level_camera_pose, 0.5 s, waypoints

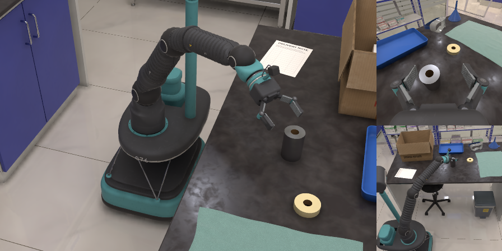R 282 947 1155, 51 40 -76, -83 0 -56, 96. Camera 1082, 0 64 77, 100 -1 0
R571737539551540424417500444096

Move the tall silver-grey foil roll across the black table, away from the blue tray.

R577746540550545426417500444096
